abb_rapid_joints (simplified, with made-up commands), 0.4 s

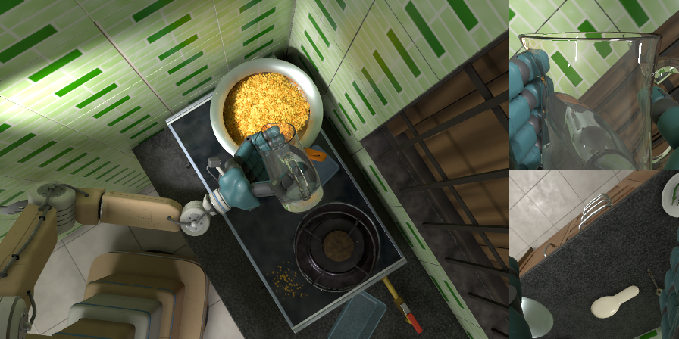R joints 55 16 61 18 -114 -81, 662 -241 270, 0 0 -100, 0 100 0, 156, tips 0 -96 181, 43 93 184, 14 93 184, -14 93 184, -43 93 184. L joints -14 34 99 -74 -43 -114, 492 625 264, 76 64 11, 36 -55 75, 93, tips 0 62 180, 43 -57 183, 14 -57 183, -14 -57 183, -43 -57 183. Torso joints 687. Camera 445 479 1369, -2 10 -100, 99 12 -1
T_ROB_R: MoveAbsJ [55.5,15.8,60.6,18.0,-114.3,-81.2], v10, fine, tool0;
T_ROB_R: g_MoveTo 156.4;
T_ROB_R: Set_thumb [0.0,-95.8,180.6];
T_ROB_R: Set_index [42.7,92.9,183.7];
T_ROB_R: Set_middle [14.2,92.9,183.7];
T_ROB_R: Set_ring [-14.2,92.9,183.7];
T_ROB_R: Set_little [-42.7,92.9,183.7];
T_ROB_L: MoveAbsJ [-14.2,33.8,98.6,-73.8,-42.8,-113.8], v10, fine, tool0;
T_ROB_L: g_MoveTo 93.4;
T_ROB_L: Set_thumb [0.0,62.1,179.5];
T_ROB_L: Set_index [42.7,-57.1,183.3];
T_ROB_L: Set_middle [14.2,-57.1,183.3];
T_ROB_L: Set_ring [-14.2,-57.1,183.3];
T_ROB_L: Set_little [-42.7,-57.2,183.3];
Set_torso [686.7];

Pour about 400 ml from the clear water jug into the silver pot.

T_ROB_R: MoveAbsJ [55.4,15.9,60.7,18.1,-114.3,-81.2], v10, fine, tool0;
T_ROB_L: MoveAbsJ [-14.2,34.2,100.1,-70.3,-43.5,-113.6], v40, fine, tool0;
T_ROB_L: g_MoveTo 78.7;
T_ROB_L: Set_thumb [0.0,38.7,178.6];
T_ROB_L: Set_index [42.7,-43.7,182.5];
T_ROB_L: Set_middle [14.2,-44.0,182.6];
T_ROB_L: Set_ring [-14.2,-43.5,182.6];
T_ROB_L: Set_little [-42.7,-43.7,182.5];
